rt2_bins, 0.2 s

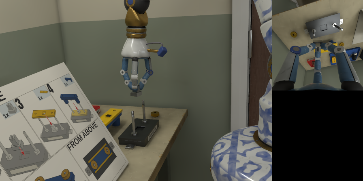R 480 -166 143, 7 5 -100, 70 71 9, 11, tips 0 -14 146, 13 9 146, -9 6 145. Base. Camera 153 714 408, 33 -90 -29, -94 -33 -7

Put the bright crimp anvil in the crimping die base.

0 119 147 114 128 124 168 255 128 128 128 128 128 128 128 128 128 128 128 128
